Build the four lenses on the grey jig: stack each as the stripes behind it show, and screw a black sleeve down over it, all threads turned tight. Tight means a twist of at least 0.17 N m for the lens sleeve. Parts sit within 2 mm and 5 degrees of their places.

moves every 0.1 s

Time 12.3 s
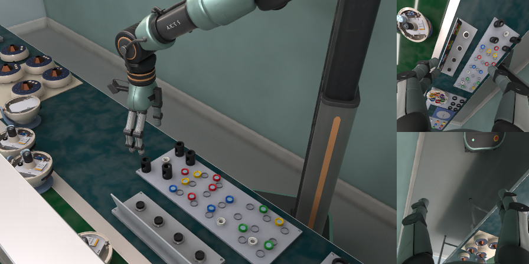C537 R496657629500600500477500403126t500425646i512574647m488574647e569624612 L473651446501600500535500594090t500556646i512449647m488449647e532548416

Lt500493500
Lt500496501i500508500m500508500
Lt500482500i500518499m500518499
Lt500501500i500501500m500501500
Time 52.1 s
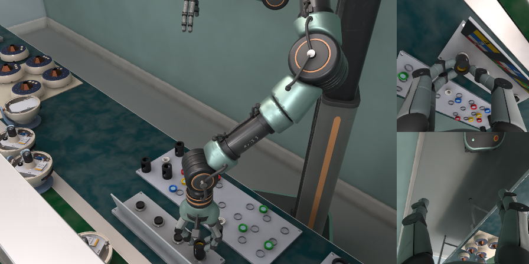C537 R496657629500600500477500403126t500425646i512574647m488574647e569624612 L504708413500600500401500515021t500520645i512479646m488483646e560595430

L501504501
L502504501
L500503501t500491497
L501498501t500490497i500510497m500504499
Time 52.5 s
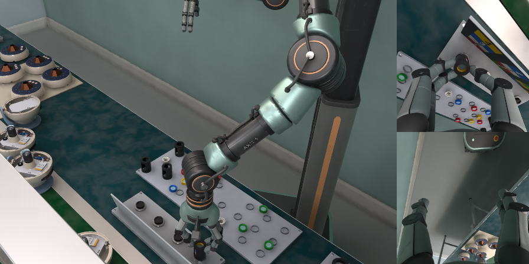C537 R496657629500600500477500403126t500425646i512574647m488574647e569624612 L504709413500600500401500515021t500519645i512479646m488483646e559596431

L501498501i500511497
Lm500505499
Lt500490496
hold
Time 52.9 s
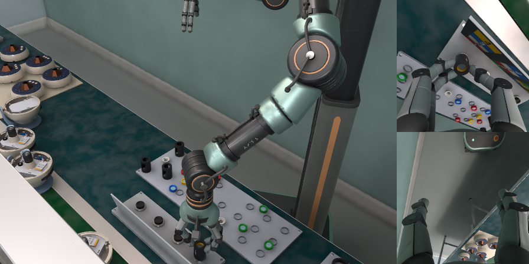C537 R495657629500600500477500403126t500425646i512574647m488574647e569624612 L504708413500600500401500515021t500519645i512479646m488483646e560596431

hold
L501499501500514500500t500489496i500512496m500506498
L502499501500529500500
L502499501500544500500
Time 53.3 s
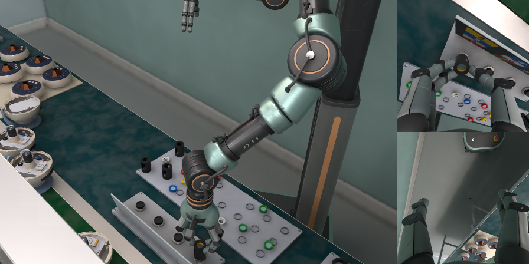C537 R495657629500600500477500403126t500425646i512574647m488574647e569624612 L504708413500600500409500541020t500519645i512479646m488483646e560596431

L503499501500553501500t500491497i500511497m500504499
L503499501500558501500t500493498i500509497m500502499
L503499500500559500500i500510497m500503499
L502500500500559500500m500502499
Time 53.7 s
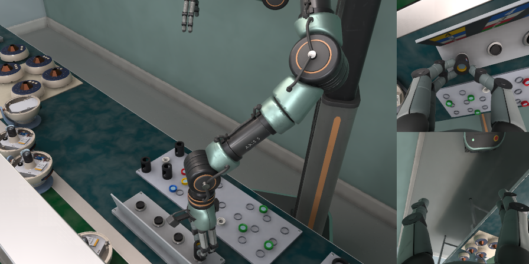C537 R496657629500600500477500403126t500425646i512574647m488574647e569624612 L505708413500600500468500595021t500519645i512479646m488483646e560595430

L502500499500558500500m500503499
L502499499500558500500
L502499499500560500500t500491497m500504499
L501499499500560500500t500490496i500511496m500505498
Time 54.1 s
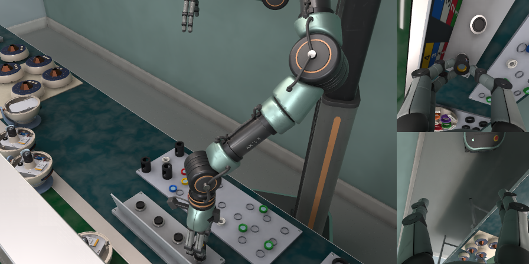C537 R495657629500600500477500403126t500425646i512574647m488574647e569624612 L505709412500600500549500587021t500519645i512479646m488482646e560595430

L501499499500559500500
L501499499500559500500
L500499499500559500500t500492497i500510497m500503499
L499499499500560500500t500493498
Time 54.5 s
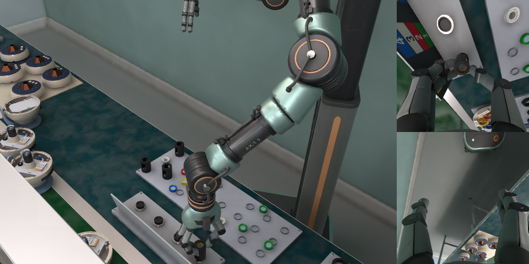C537 R495657629500600500477500403126t500425646i512574647m488574647e569624612 L505709412500600500598500521021t500519645i512479646m488483646e560595430

L499499499500558500500m500502500
L499499500500559500500i500509498
L499499500500560500500
L499499500500559500500t500491497i500510497m500504499
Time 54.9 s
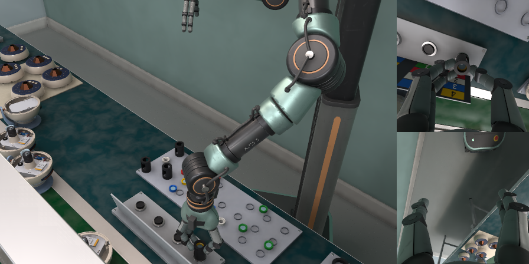C537 R495657629500600500477500403126t500425646i512574647m488574647e569624612 L504709411500600500581500441021t500519645i512479646m488483646e559596431

L499500501500560500500
L499500501500559500500t500490496i500511496
L499499502500560500500t500492497i500510497m500502499
L500499502500560500500t500490497m500503499
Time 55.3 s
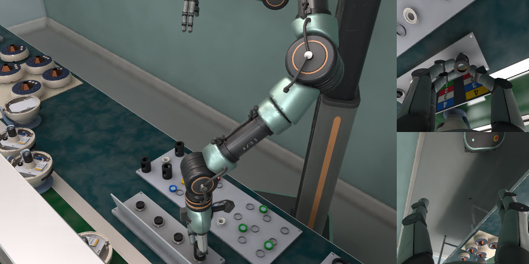C537 R496657629500600500477500403126t500425646i512574647m488574647e569624612 L503709412500600500511500401021t500519645i512479646m488483646e559596431

L500499502500560500500t500492497m500502499
L500499502500560501500i500509497
L501499503500560501500
L501499503500559500500i500510497m500503499
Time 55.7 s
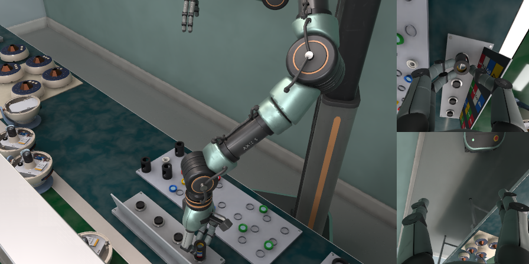C537 R495657629500600500477500403126t500425646i512574647m488574647e569624612 L503709412500600500433500426021t500519645i512479646m488483646e559596431

L501499503500556500500
L501499502500535500500t500491497i500511497m500504499
L501499501500514500500
hold
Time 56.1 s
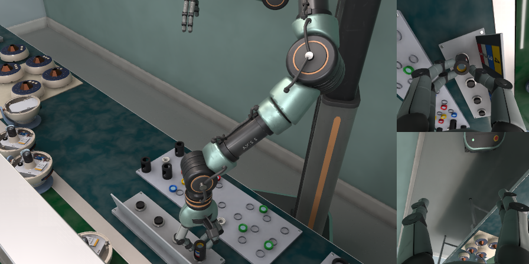C537 R496657629500600500477500403126t500425646i512574647m488574647e569624612 L503709413500600500408500460021t500519645i512479646m488483646e559596431

Lt500493497i500510497m500502499
Lt500495498i500507498
L502499499500499501500t500498500i500503500m500501500
L503499497500497501500t500501500i500499500m500499500
L503498497500490500500t500502500i500498500m500498500
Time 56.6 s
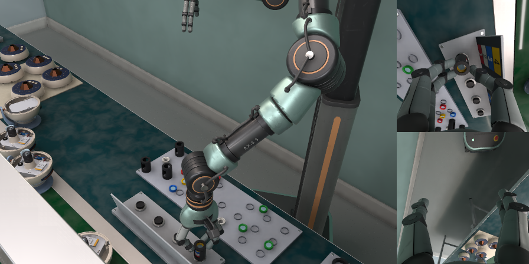C537 R495657629500600500477500403126t500425646i512574647m488574647e569624612 L503709412500600500410500457024t500520645i512478646m488481646e559596431

L502499498500481499500t500503500i500497500m500497500
L502499499500464500500t500503500i500496500m500497500
L503499500499449500500i500498500
L503499500499442500500i500501500
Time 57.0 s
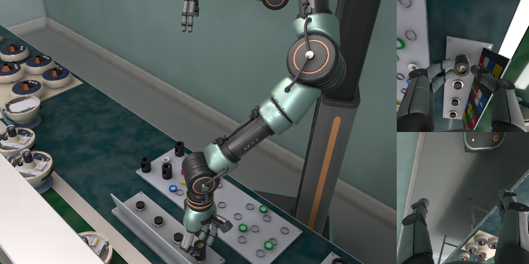C537 R495657629500600500477500403126t500425646i512574647m488574647e569624612 L504709412500600500447500415030t500523645i512475646m488478646e559596431

L502499501500441500500i500501500
L502499501500442500500t500501500m500499500
L502499501500440500500t500502500m500498500
L502499501500442500500
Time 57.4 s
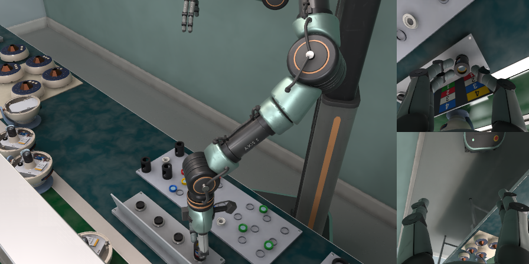C537 R495657629500600500477500403126t500425646i512574647m488574647e569624612 L504709412500600500527500404031t500525645i512476646m488477646e559596431

L502498501500441500500m500498500
L502498502500441500500
L502499502500441500500
L501499502500442500500
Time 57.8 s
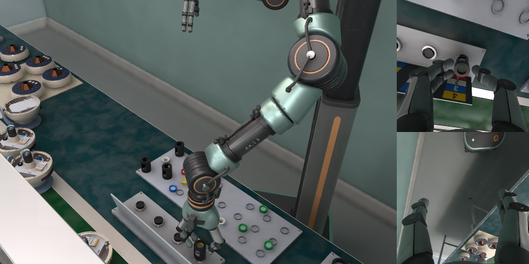C537 R496657629500600500477500403126t500425646i512574647m488574647e569624612 L505709412500600500589500455033t500526645i512476646m488475646e560596431

L501499502500441500500i500499500
L500498502500442500500
L501499502500442500500
L501499501499441500500
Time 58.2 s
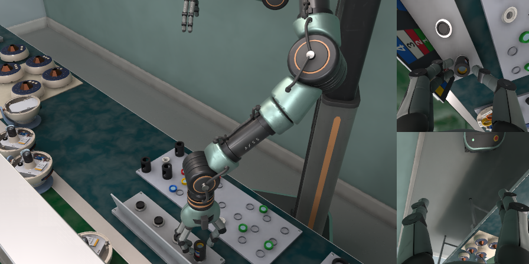C537 R495657629500600500477500403126t500425646i512574647m488574647e569624612 L504709413500600500593500537033t500526645i512475646m488475646e560596431

L501499501499441500500
L500498501500442500500
L499498501500439501500
L499499500500439500500
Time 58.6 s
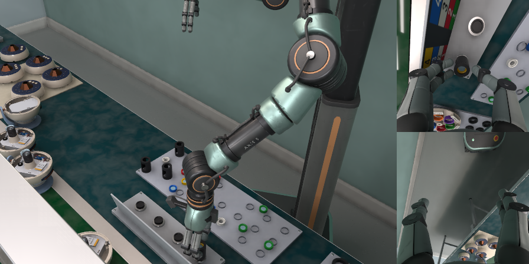C537 R496657629500600500477500403126t500425646i512574647m488574647e569624612 L504709413500600500535500594033t500526645i512475646m488475646e560596431

L500499500500439500500
L500499501500438500500
L501498500499439500500
L501499500499438500500
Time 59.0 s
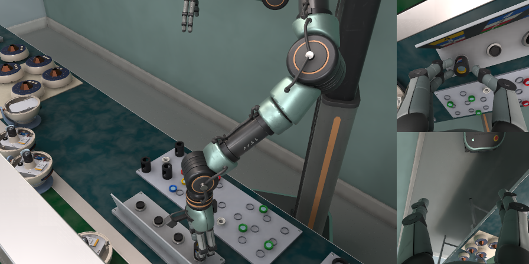C537 R495657629500600500477500403126t500425646i512574647m488574647e569624612 L504709413500600500451500587033t500526645i512475646m488475646e559596431

L501499499500438500500
L500499500500438501500
L500498499500439500500
L501499500500448500500
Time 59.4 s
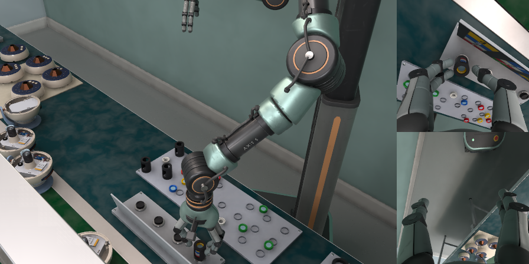C537 R496657629500600500477500403126t500425646i512574647m488574647e569624612 L504709412500600500402500519033t500526645i512475646m488475646e559596431

L501499500500469500500
hold
hold
L501498501500502500500t500498500i500502500m500502500
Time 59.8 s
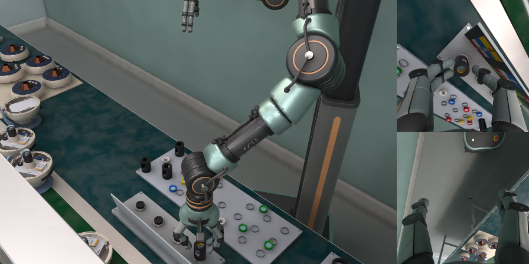C537 R496657629500600500477500403126t500425646i512574647m488574647e569624612 L504709412500600500400500501033t500525645i512475646m488475646e559596431

L501498501500504500500t500496500i500505500m500505500
L501499501500513500500
L501499501500524500500t500496500i500505500m500505500
L501499501500540500500t500501500i500501500m500501500
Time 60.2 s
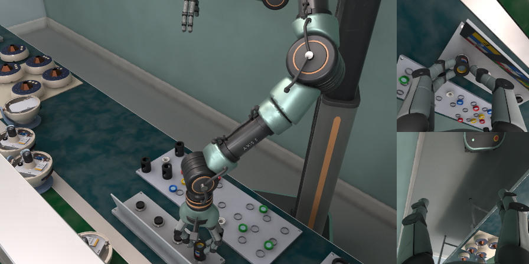C537 R496657629500600500477500403126t500425646i512574647m488574647e569624612 L504709412500600500403500526025t500521645i512479647m488480647e559596431

L501499501500553501500t500497499i500502499m500502499
L501499501500559501500t500493497i500506498m500505498
L501499501500561500500t500491497m500506498
L501498501499562500500t500494498
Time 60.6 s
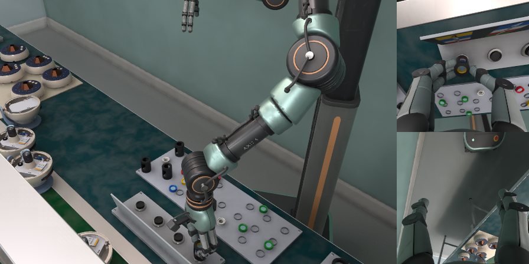C537 R496657629500600500477500403126t500425646i512574647m488574647e569624612 L504709413501600500454500589022t500520644i512480646m488480646e559596431

L501498501500560501500
L501498501500562501500
L501499501500562500500t500492498i500506498m500506498
L502499501500561500500t500491497i500507498m500507498
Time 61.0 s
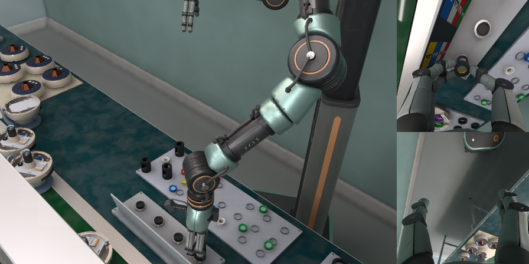C537 R496657629500600500477500403126t500425646i512574647m488574647e569624612 L504709413500600500538500592022t500520645i512481646m488481646e560596431

L502498501500560500500t500489497i500508498m500508498
L501498501500562500500t500491497i500507498m500507498
L501499501500560500500t500493498i500506499m500506499
L502499500500562500500
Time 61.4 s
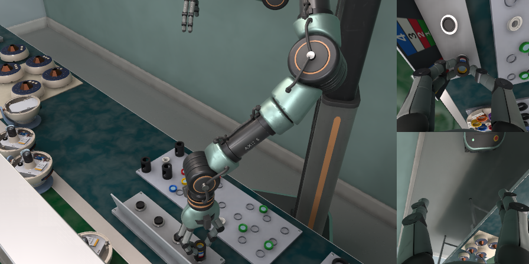C537 R495657629500600500477500403126t500425646i512574647m488574647e569624612 L504709412500600500595500530022t500520645i512481646m488481646e560596431

L502498500500561500500t500491497i500506498m500507498
L501498500500561500500t500492497m500506498
L501499500500562500500t500493498i500505498
L501499500500561500500
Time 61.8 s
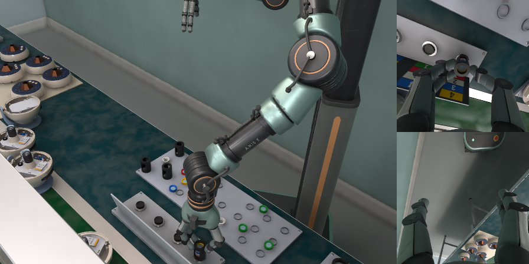C537 R495657629500600500477500403126t500425646i512574647m488574647e569624612 L504709412500600500585500447022t500520645i512481646m488481646e560596431

L501499500500560500500m500505498
L501499500500561500500
L501499500500560500500
L500499500500561500500
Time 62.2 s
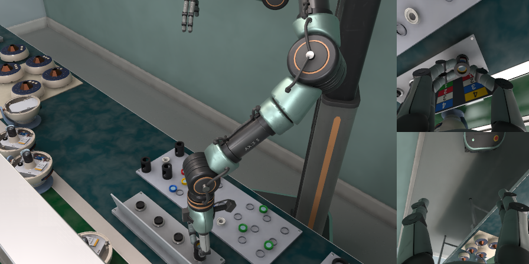C537 R495657629500600500477500403126t500425646i512574647m488574647e569624612 L504709412500600500515500401022t500520645i512481646m488481646e560596431

L500498500500561500500
L500498500500562500500
L500499500500562500500
L500499501500562500500
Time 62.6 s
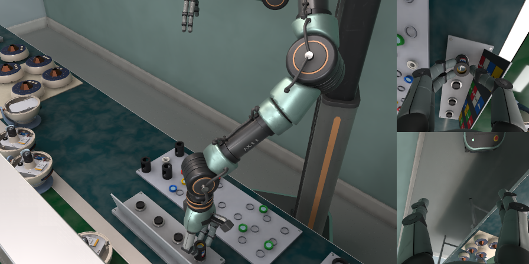C537 R496657629500600500477500403126t500425646i512574647m488574647e569624612 L504709412500600500433500425022t500520645i512480646m488481646e559596431

L500498501500558500500
L501498501500536500500
L501499500500514501500
hold
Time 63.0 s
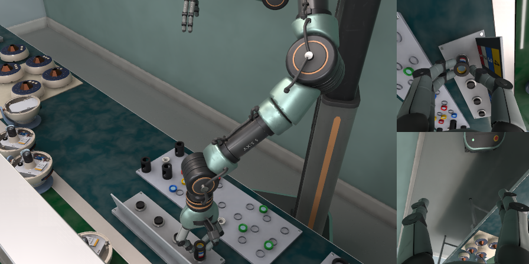C537 R495657629500600500477500403126t500425646i512574647m488574647e569624612 L504709412500600500408500460022t500520645i512480646m488481646e559596431

hold
L501498500500499500500t500494498i500505499m500505499
L501499500500497500500t500498500i500502500m500502500
L501499500500490500500t500501500i500499500m500499500
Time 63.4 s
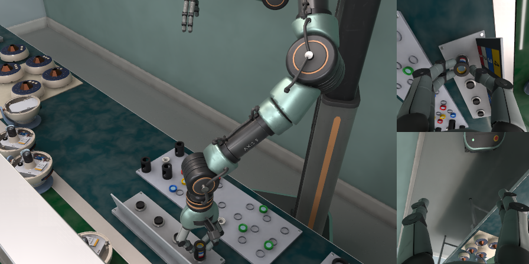C537 R495657629500600500477500403126t500425646i512574647m488574647e569624612 L504709412500600500410500457023t500520645i512480646m488480646e559596431

L501499500499481500500t500502500i500498500m500498500
L502498500499464500500t500504500i500496500m500497500
L502499501500449500500
L502499501500441500500
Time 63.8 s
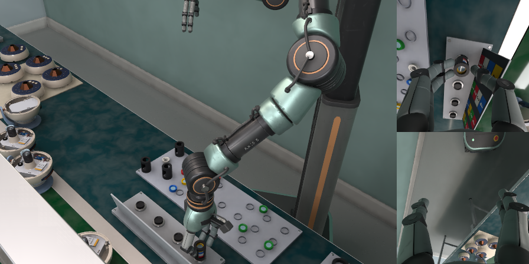C537 R496657629500600500477500403126t500425646i512574647m488574647e569624612 L504709412500600500446500416030t500524645i512476647m488477647e559596431

L502499501500440500500
L502498501500441500500t500502500m500499500
L502498501500441500500
L502499501500442500500i500499500m500499500
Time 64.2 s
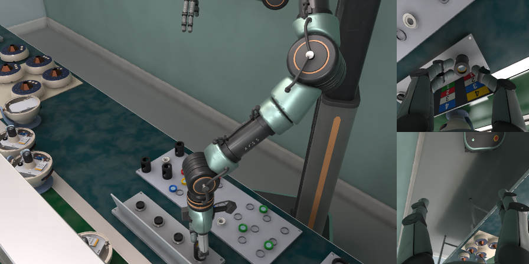C537 R495657629500600500477500403126t500425646i512574647m488574647e569624612 L504709412500600500527500404032t500525645i512476647m488476647e559596431

L502499501500442500500m500499500
L502499502500442500500
L501499502500442500500
L501499502500441500500
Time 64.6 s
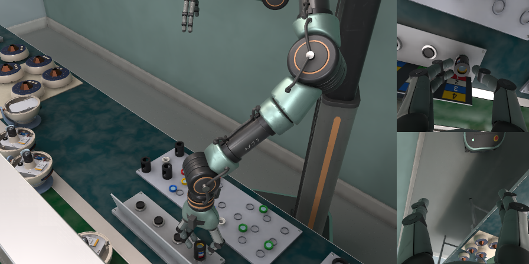C537 R495657629500600500477500403126t500425646i512574647m488574647e569624612 L504709412500600500590500456033t500526645i512475647m488475647e560596431

L501499502500442500500
L501498502499442500500
L501498501499442500500
L501499501500441500500
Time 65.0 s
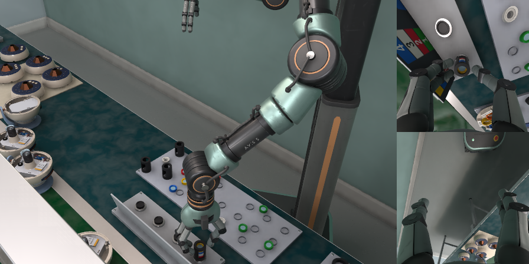C537 R495657629500600500477500403126t500425646i512574647m488574647e569624612 L504709413501600500593500536033t500526645i512475647m488475647e560596431

L500499501500439501500
L500499502500438501500
L500499501500438500500
L500499501500439500500
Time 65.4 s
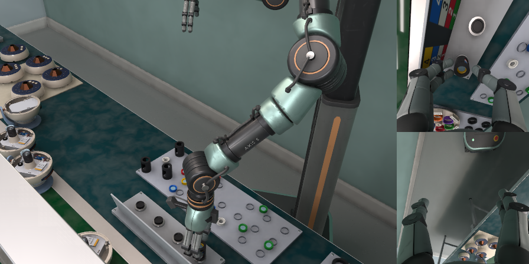C537 R496657629500600500477500403126t500425646i512574647m488574647e569624612 L504709413500600500532500595033t500526645i512475647m488475647e560596431

L500498501500438500500
L500498500500439500500
L500499499500439500500
L500499500500439500500
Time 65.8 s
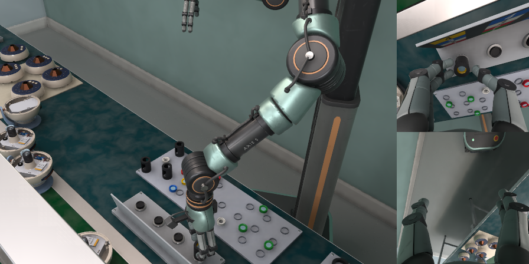C537 R496657629500600500477500403126t500425646i512574647m488574647e569624612 L504709413500600500448500585033t500526645i512475647m488475647e559596431

L500499500500438500500
L501498499499440500500
L501499499499438500500
L501499500500449500500
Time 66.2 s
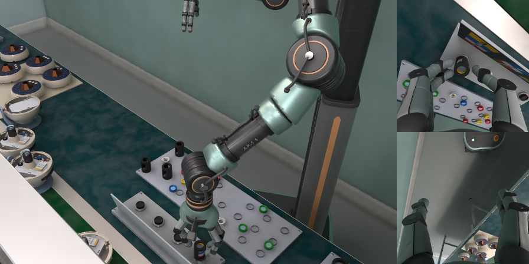C537 R496657629500600500477500403126t500425646i512574647m488574647e569624612 L504709412500600500401500517033t500526645i512475647m488475647e559596431

L501499501500471500500
L501498500500491500500
hold
L501499500
Lt500495500i500505500m500505500
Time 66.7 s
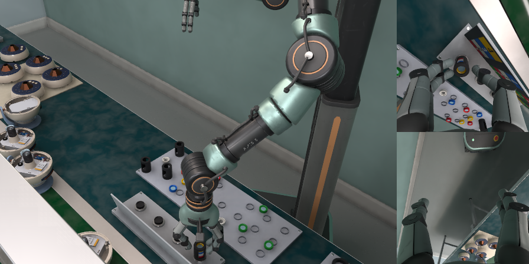C537 R495657629500600500477500403126t500425646i512574647m488574647e569624612 L504709412500600500400500502033t500526645i512475647m488475647e559596431

L501499501500502500500
L501499501500507500500i500505500m500505500
L501499501500517500500t500499500i500501500m500501500
L501499501500530500500t500497499i500502499m500503499
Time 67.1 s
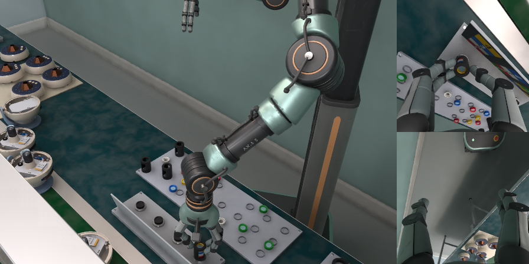C537 R496657629500600500477500403126t500425646i512574647m488574647e569624612 L504709412500600500402500518025t500521645i512479647m488479647e559597431

L501498502500545501500t500494498i500504498m500505498
L501498502500556501500t500496499i500504499m500504499
L501499501500560500500t500495499i500505499m500505499
L501499501500560500500t500493498i500506499m500506499
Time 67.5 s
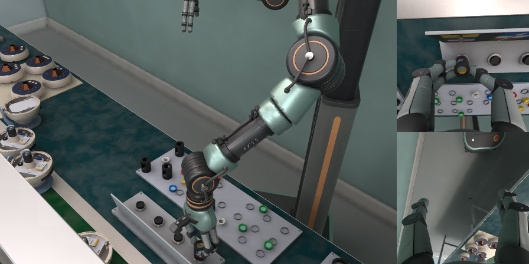C537 R495657629500600500477500403126t500425646i512574647m488574647e569624612 L504709413500600500443500582023t500520645i512480646m488480646e559596431

L501498502500561500500t500492497i500506498m500507498
L502498502500561500500
L502499501500561500500
L502499501500562501500
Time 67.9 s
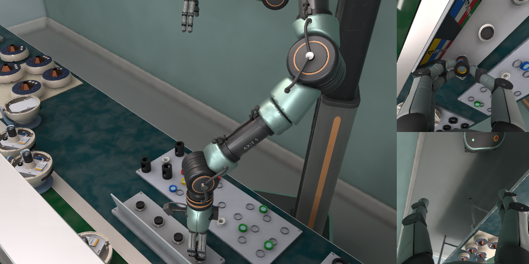C537 R495657629500600500477500403126t500425646i512574647m488574647e569624612 L504709413500600500526500596022t500520645i512481646m488480646e559596431

L502498501500562501500
L502498501500561500500
L502498500500561500500
L502498500500561500500
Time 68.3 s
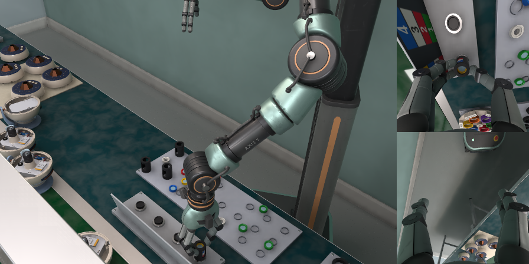C537 R495657629500600500477500403126t500425646i512574647m488574647e569624612 L504709413500600500591500543022t500520645i512481646m488480646e560596431

L501498500500560500500
L501499500500561500500
L501499500500561500500i500505499
L501498500500561500500
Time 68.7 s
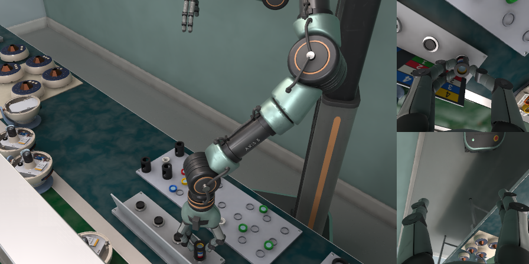C537 R496657629500600500477500403126t500425646i512574647m488574647e569624612 L505709412500600500591500458022t500520645i512481646m488481646e560596431

L501498499500562500500
L501499499500560500500
L500499500500561500500
L500498500500561500500t500491497i500507498m500507498
